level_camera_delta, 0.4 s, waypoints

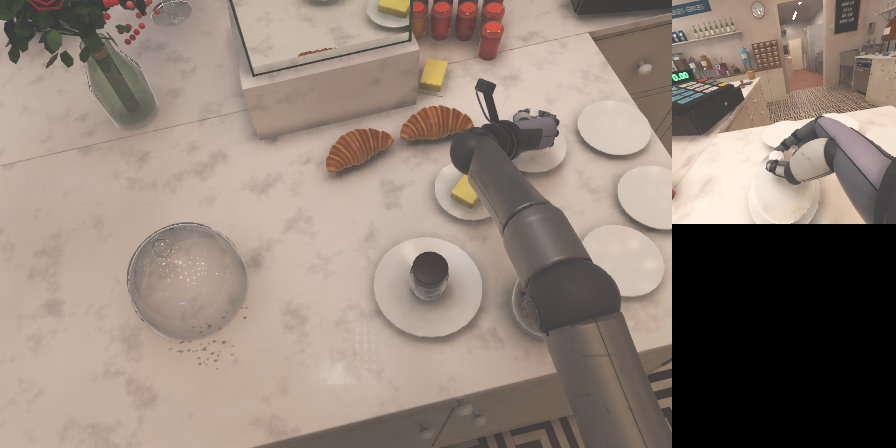R 274 732 608, 18 53 83, 98 0 -21, 4, tips 12 27 105, 13 50 105, 6 37 55, -9 34 50. Camera 847, -8 87 49, 100 9 0

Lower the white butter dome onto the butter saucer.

R425495438500465500496t501511496i502489496m500501498r500500498
